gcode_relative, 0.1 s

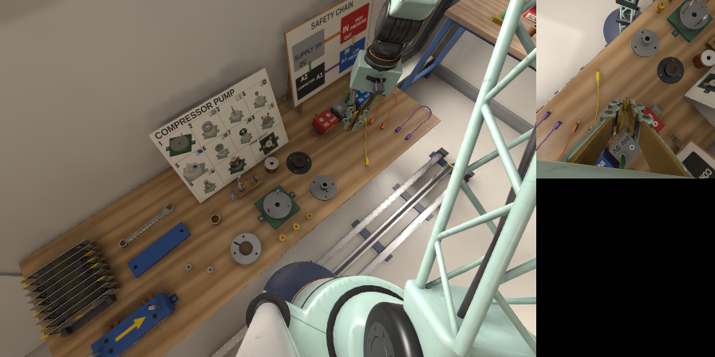R 640 180 127, -15 -2 -99, -19 98 1, 12. Base. Camera 34 235 840, 37 17 -92, 41 -91 0

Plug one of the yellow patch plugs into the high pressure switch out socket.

G91 G1 X3.4 Y6.3 Z3.1 A0.5 B-3.2 C2.3 S0.3
